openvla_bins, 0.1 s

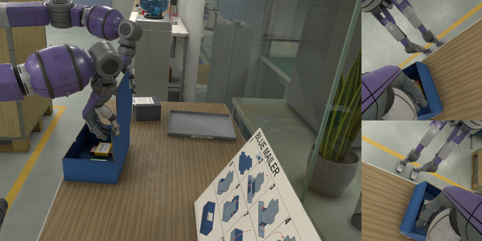R -197 36 918, 41 79 45, -88 21 44, 26, tips 15 26 124, 21 66 126, 4 67 125, -13 68 122. L -193 -101 1213, 40 86 31, 89 -45 10, 25, tips 15 -27 124, 21 -67 125, 4 -67 125, -12 -67 122. Base. Camera 636, 8 -90 -42

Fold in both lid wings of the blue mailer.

128 128 128 128 127 129 48 128 128 128 128 127 128 128 127 128 128 127 128 128 128 128 128 128 130 47 128 128 128 128 129 128 128 129 128 128 129 128 128 128 128
